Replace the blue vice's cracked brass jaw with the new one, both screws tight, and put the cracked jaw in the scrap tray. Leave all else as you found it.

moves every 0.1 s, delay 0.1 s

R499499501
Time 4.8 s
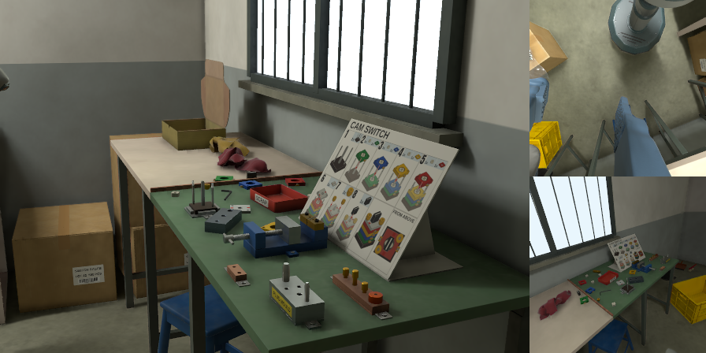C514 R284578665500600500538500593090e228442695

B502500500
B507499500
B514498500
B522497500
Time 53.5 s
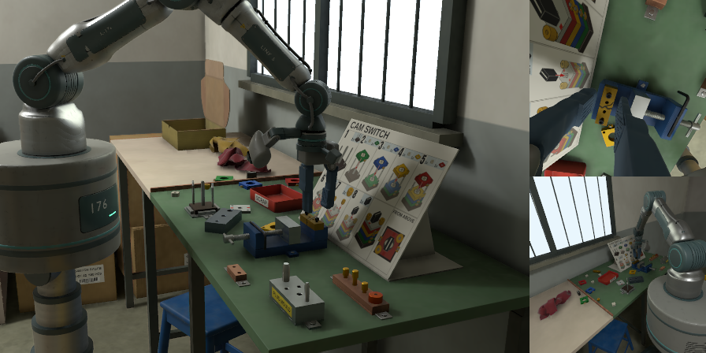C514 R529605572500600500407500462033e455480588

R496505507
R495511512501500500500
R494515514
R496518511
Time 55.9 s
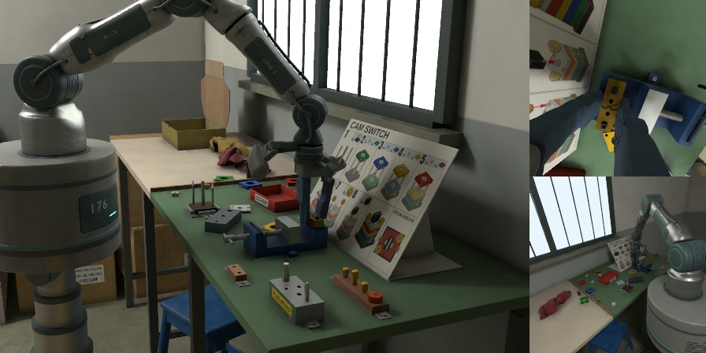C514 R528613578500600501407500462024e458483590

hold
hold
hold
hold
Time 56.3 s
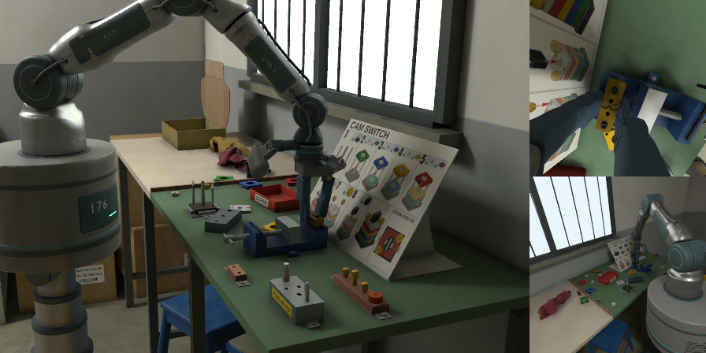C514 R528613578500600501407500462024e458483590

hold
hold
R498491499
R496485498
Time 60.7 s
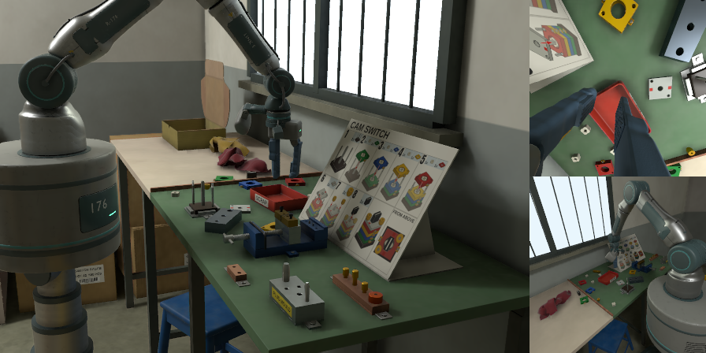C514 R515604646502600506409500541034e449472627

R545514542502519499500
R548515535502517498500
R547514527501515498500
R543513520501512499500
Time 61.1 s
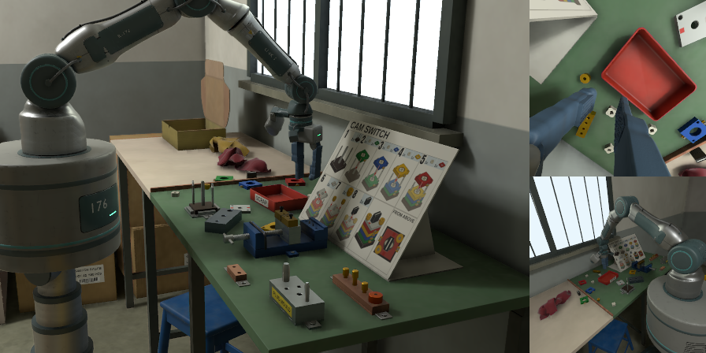C514 R533610664504600506423499564034e458491635

R533510513501508499500
R521506507501504498500
R510501502501502498500
hold
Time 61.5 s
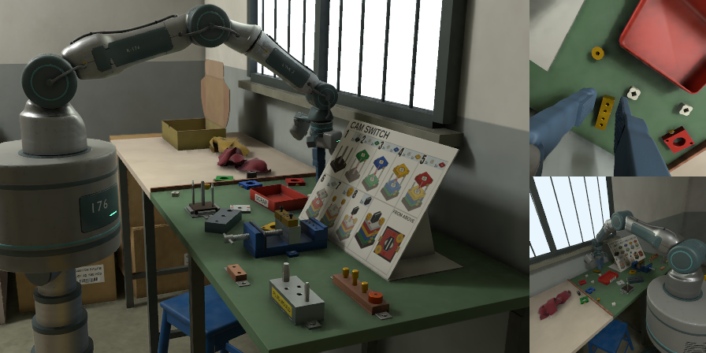C514 R545614669505600506430499572034e462503637

hold
hold
hold
R501502502
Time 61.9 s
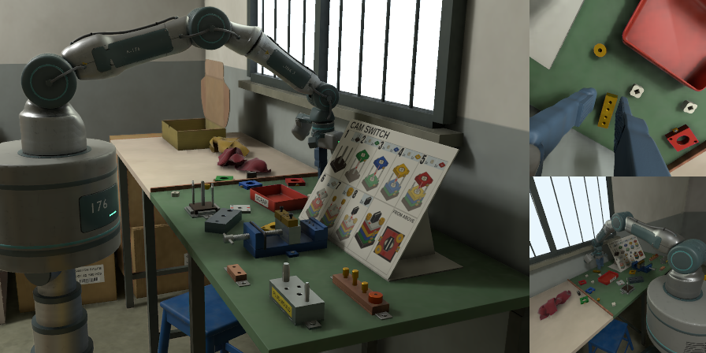C514 R546614669506600507431499572034e462503637

R503507505499500500500
R506515510
R509521513
R509523512500500499500
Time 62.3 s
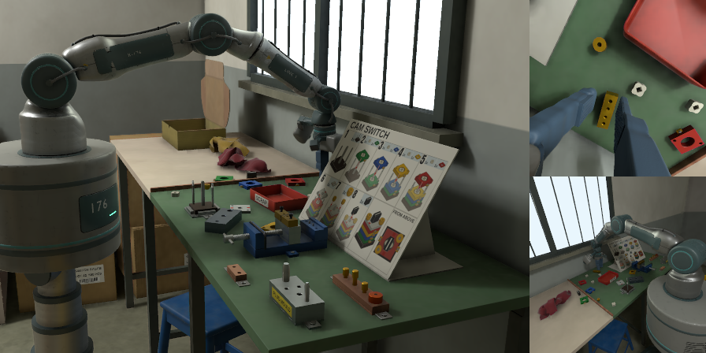C514 R548619672506600506431500572034e464513640

R507520508
R504512503
R503506500
hold
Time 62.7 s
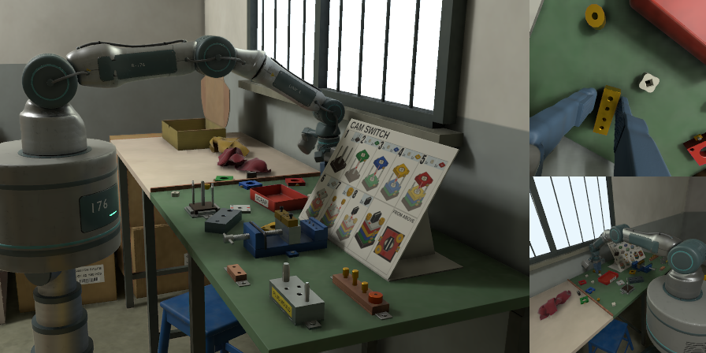C514 R551627675506600506431500572034e466522641

hold
hold
R498499499500500500478
hold
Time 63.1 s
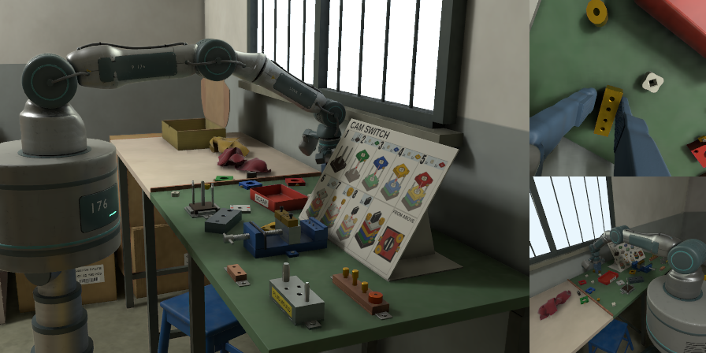C514 R552627675506600506431500572034e466523641

hold
hold
hold
hold
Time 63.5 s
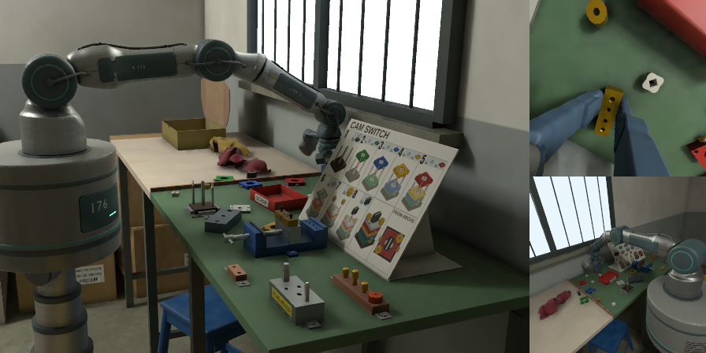C514 R552627675506600506431500572024e466523641

hold
hold
R498497499
R498494499
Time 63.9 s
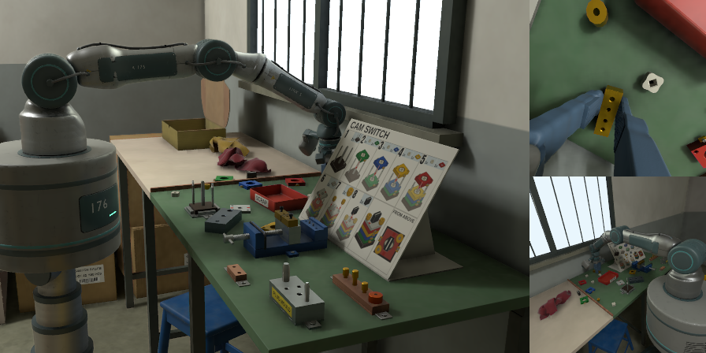C514 R552627675506600506431500572024e466523641

R497489498
R495484496
R494484495
R494487495
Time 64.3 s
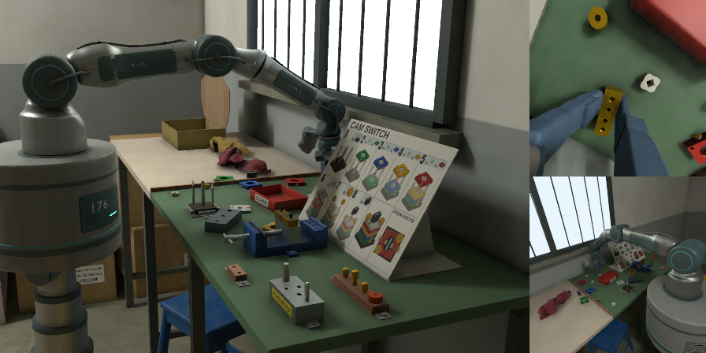C514 R551623674506600506431500572024e465517640

R495491496
hold
hold
hold
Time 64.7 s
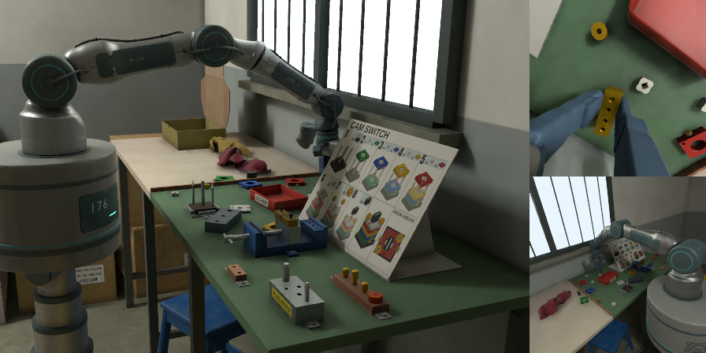C514 R550621673506600506431500572024e465514640

hold
hold
hold
hold
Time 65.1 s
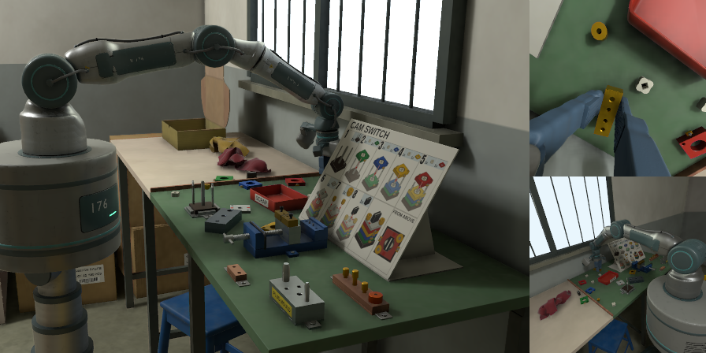C514 R550621673506600506431500572024e465514640

hold
R495495497500499500500
R489491494
R481484490500498499500
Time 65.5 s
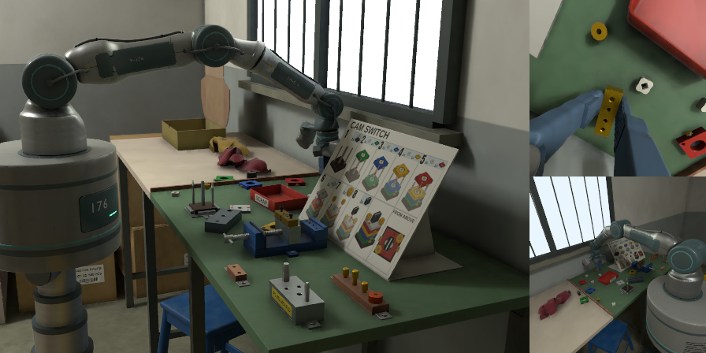C514 R549621673506600506430500571024e464510639

R473479485500496499500
R466477480500494500500
R461477476500492501500
R459480472500489501500
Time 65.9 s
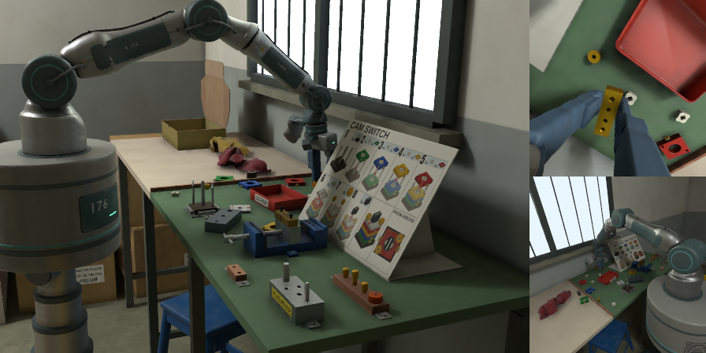C514 R537613666507600507426501567024e458490635

R457482468500486501500
R456485465500484501500
R456487463499483501500
R456488463499482501500
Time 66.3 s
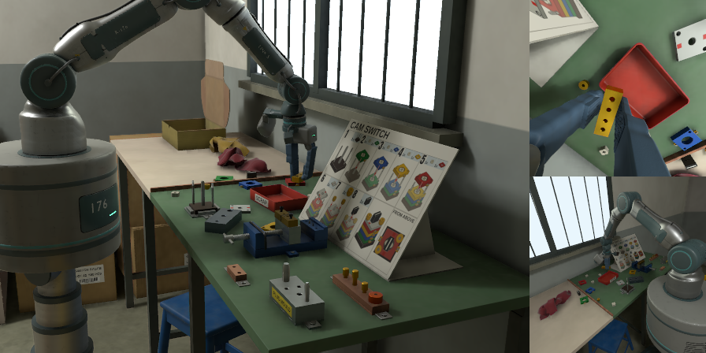C514 R520607652505600508413501550024e450473627

R457488462500481501500
R462489457500480501500
R469490452499479501500
R482492448499478501500
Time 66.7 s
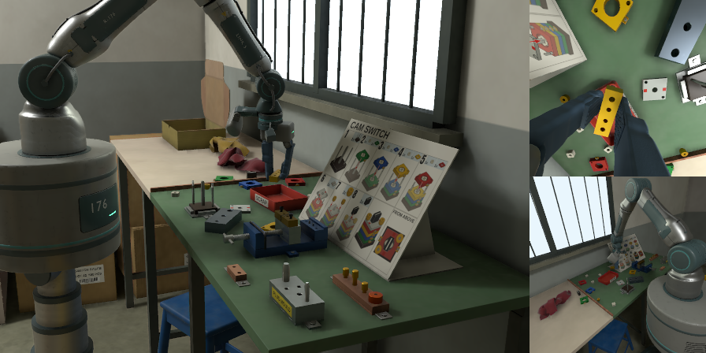C514 R503602632503600509402501520024e443462617

R495493444500477500500
R509496444500479500500
R519498446499481500500
R524500448499482500500
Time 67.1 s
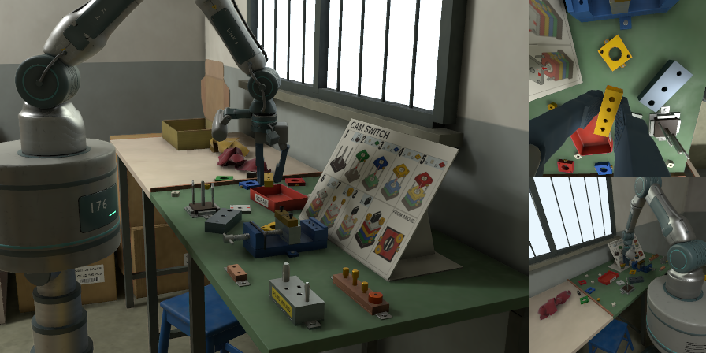C514 R504601612500600510400501493024e444463604

R526501448499483500500
R526502448499485500500
R525503450499488499500
R521504456499492499500
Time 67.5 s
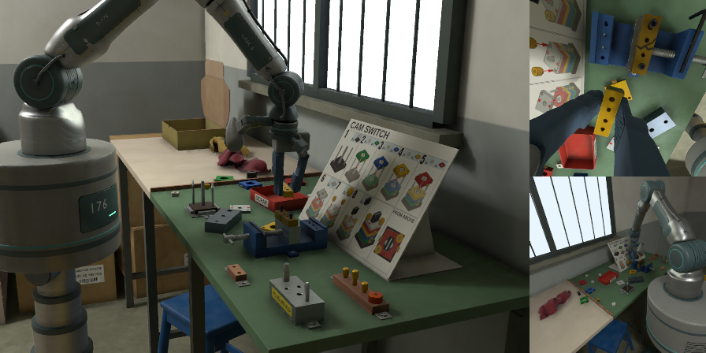C514 R516602591497600509405500469024e450471593

R517504463499495499500
R511502474499497499500
R506500484500498499500
R502499494
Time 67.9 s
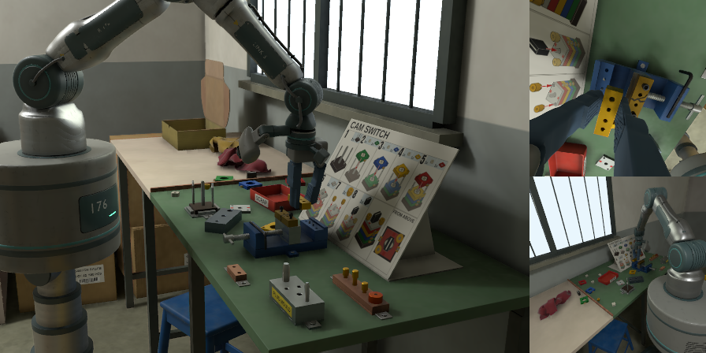C514 R522604577497600508407500462024e453477587

R500499498
hold
hold
hold
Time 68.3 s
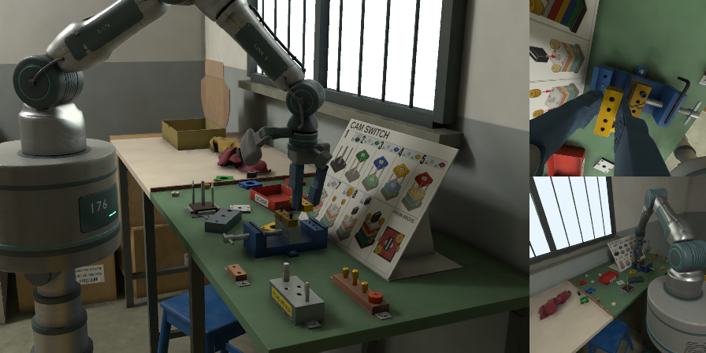C514 R523604576497600508408500462024e453477587

hold
hold
hold
R503501500
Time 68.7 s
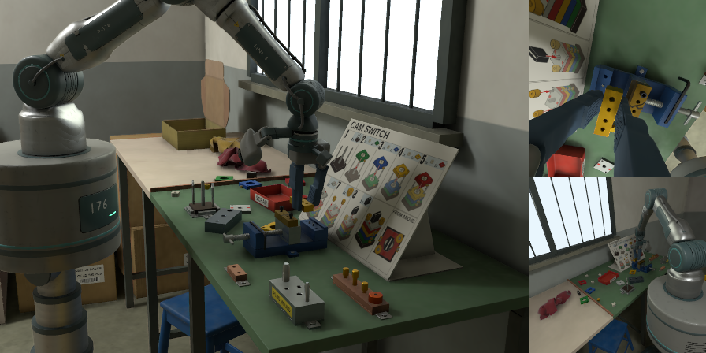C514 R523604576497600508408500462024e453477587

R507505499
R512511498500500501500
R514515497
R511515498
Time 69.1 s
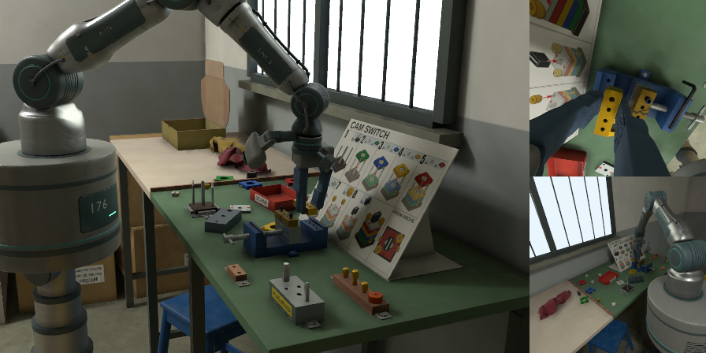C514 R527608576496600508408499462024e458484586

R504513499500501499500
R500509500
R499507500
R499505500
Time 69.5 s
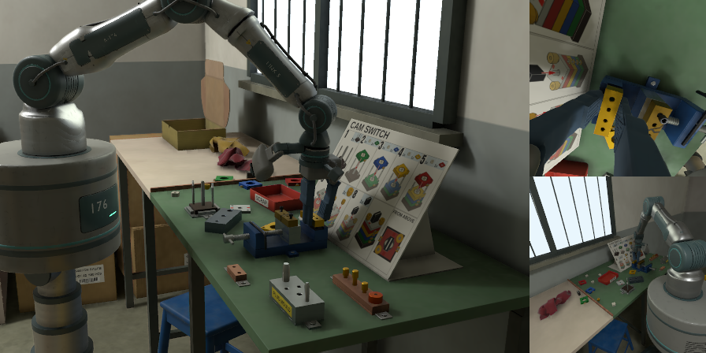C514 R529614575497600508407500463024e460487586

R499505500
hold
hold
hold
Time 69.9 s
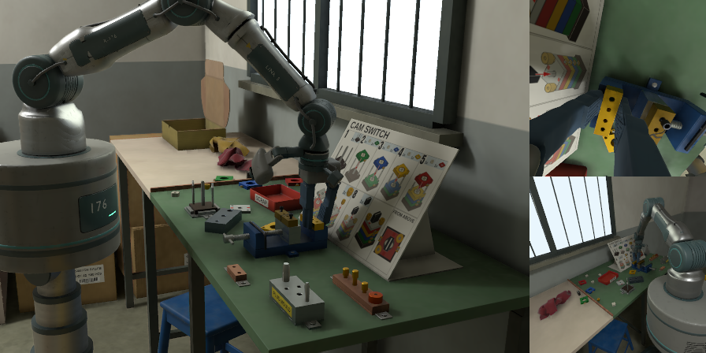C514 R529615575497600508407500462024e460488586

R499500500500500500510
R499499501
hold
hold
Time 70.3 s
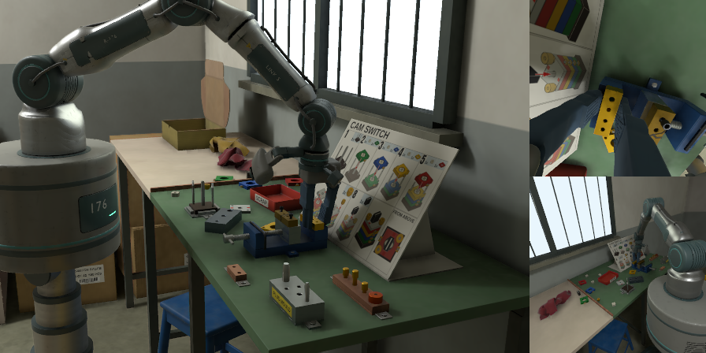C514 R529615575497600508407500462034e460488586

hold
R499498500
R498498499
R497496499
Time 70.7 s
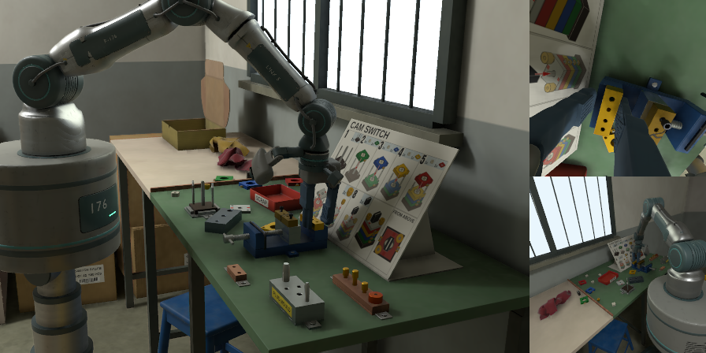C514 R529615575497600508407500462034e460488586

R497491499
R498484500
R498471500
R497461500498500500500
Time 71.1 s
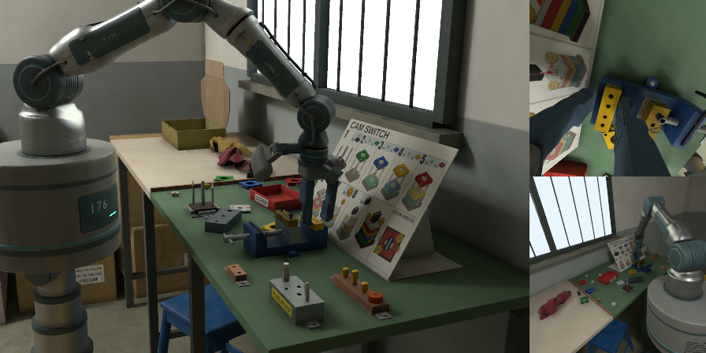C514 R529611575497600508407500462034e458484586

R495462500490500497500
R491472500482500494500
R488484501475499492500
R486493500472499491500
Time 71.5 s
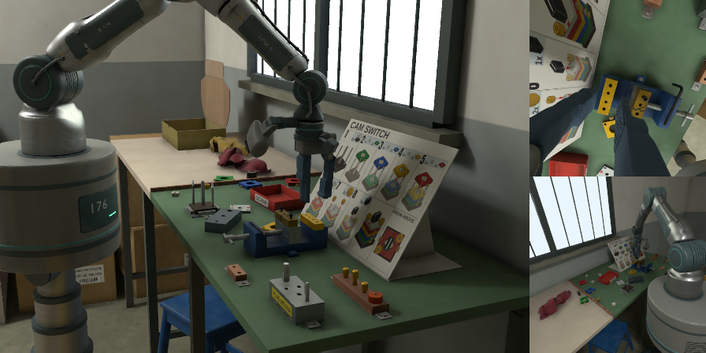C514 R526597575503600491407499463034e450471594

R487498501471499491500
R487500500471499491497
R487500500470499490500
R486500500469499490500
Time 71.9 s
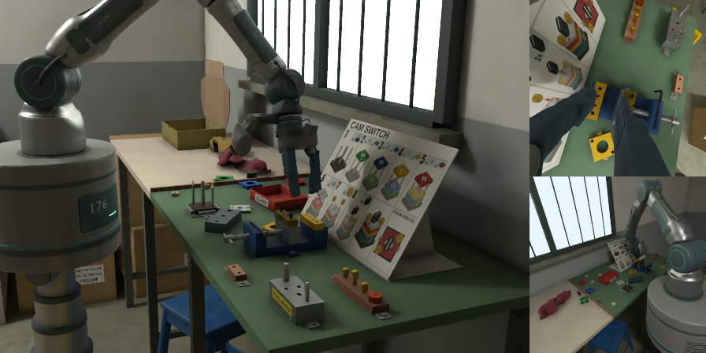C514 R520597575518583448407496463031e449468607

R487500500468498489500
R487500500468498489500
R487500500468498489500
R486500500468498490500
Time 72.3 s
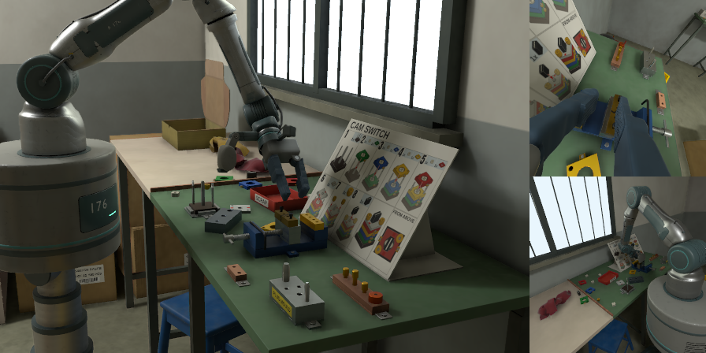C514 R516597575529554421407495462031e455479621

R488500500473498491500
R490499499479499493500
R493498498487500495500
R496499499494500498500
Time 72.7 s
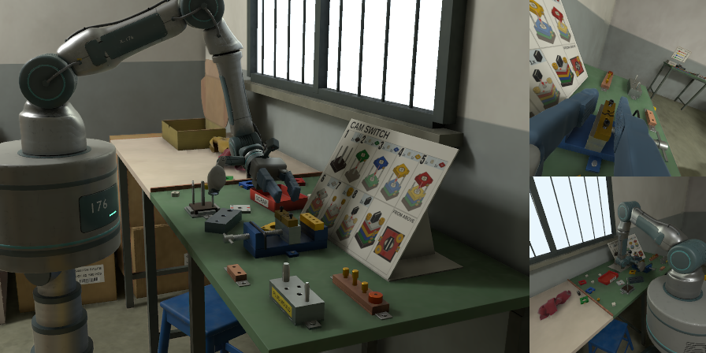C514 R511598575536519409408493462031e462494628

hold
hold
hold
hold
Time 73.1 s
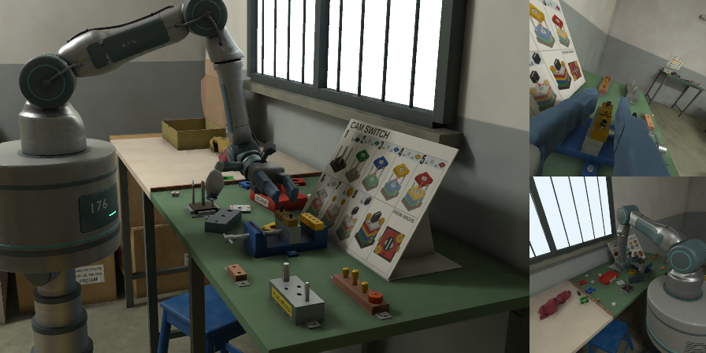C514 R511598575536517408408493462031e462495629

hold
hold
hold
hold
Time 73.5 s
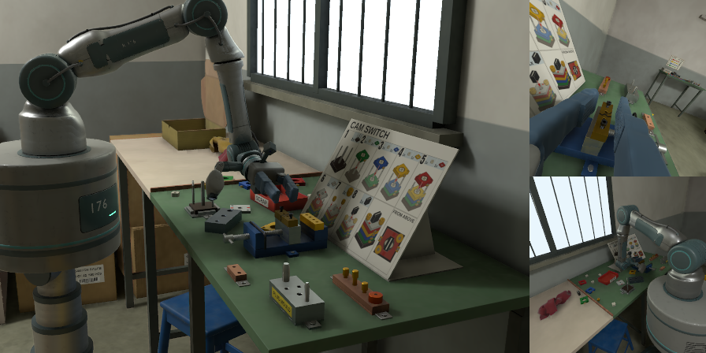C514 R511598575536517408408493463031e462495629

hold
R501504498500500500491
R503510497500500500485
R503513497
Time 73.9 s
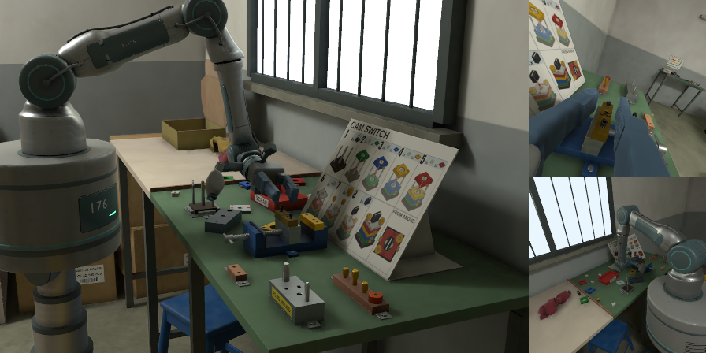C514 R512599575536517408408493463031e463497628

R502510499
R501505500
hold
R499499500
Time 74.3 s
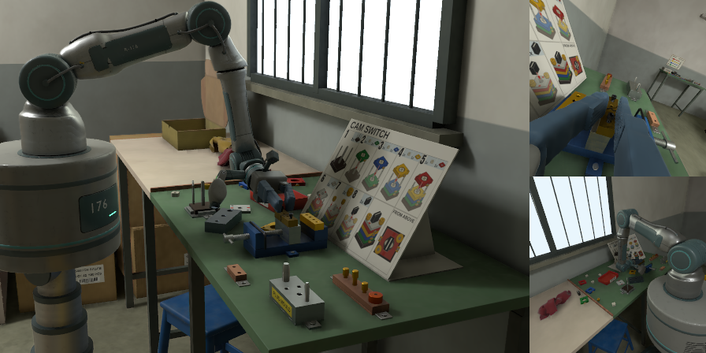C514 R513603575536517408408492463016e464500628

R498499500500500500492
hold
hold
hold
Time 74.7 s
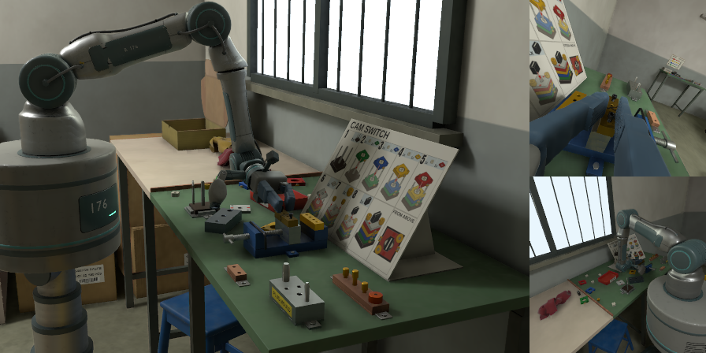C514 R513603575536517408408492463009e464500628

R499497499
R499493499
R500487500501500500497
R501483501
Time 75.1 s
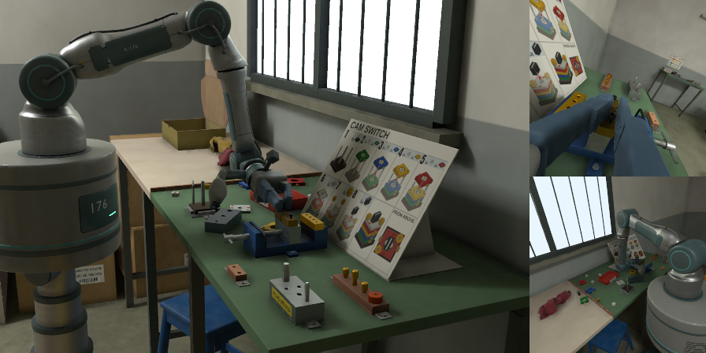C514 R513602575536517408408492463009e463498628

R504482502
R515488506
R526495510
R531500512
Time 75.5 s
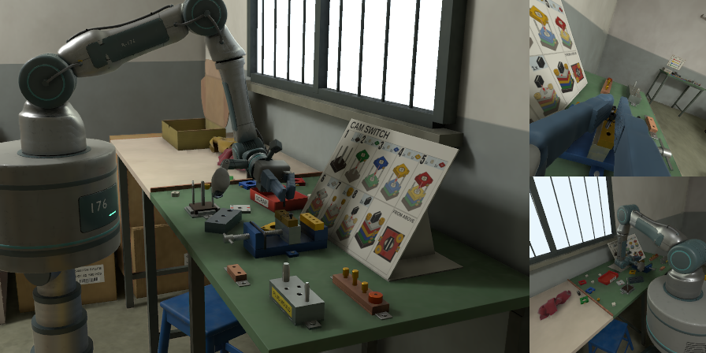C514 R518596577536518408408493463009e462496629

R530502512499500499500
R519505508
R508509504
R501506501
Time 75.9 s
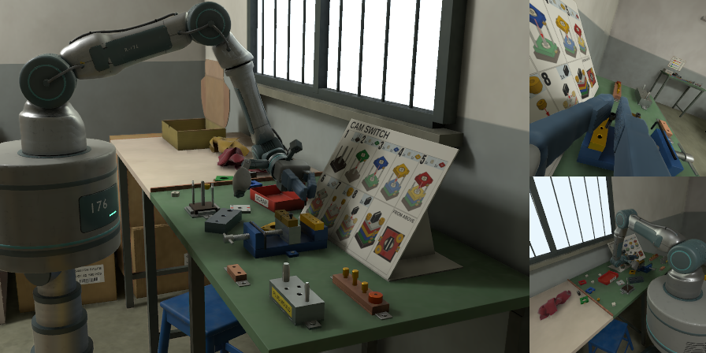C514 R528598581535517408407493463009e464502630

hold
hold
hold
hold
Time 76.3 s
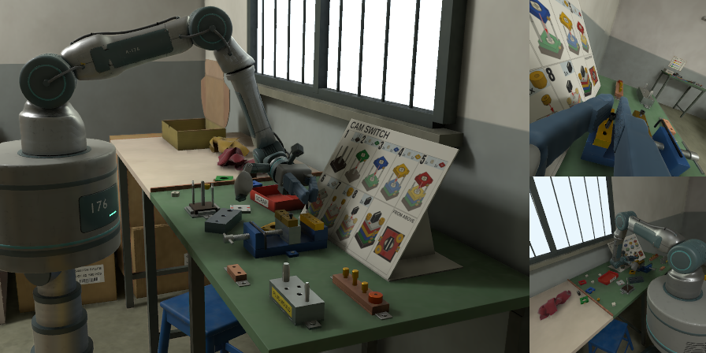C514 R528600581536517408407493463009e465503630

hold
hold
hold
hold
